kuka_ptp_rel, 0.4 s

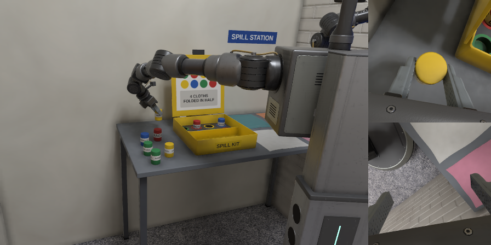R joints 132 17 -109 122 -63 31 111, 410 -109 1101, 0 0 -100, 100 -8 0, 110. L joints 90 60 -125 39 -39 62 40, 574 626 899, 37 -52 -77, -82 -57 0, 39. Torso joints 724. Base. Camera -846 469 1340, 94 1 -33, 2 -100 4

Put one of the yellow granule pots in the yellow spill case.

R: PTP_REL {A1 -0.07, A2 0.06, A3 -0.12, A4 -0.16, A5 -0.02, A6 0.00, A7 -0.25}
L: PTP_REL {A1 7.02, A2 19.28, A3 11.94, A4 29.34, A5 -7.56, A6 -24.71, A7 9.21}
L: GRIP(36.5)
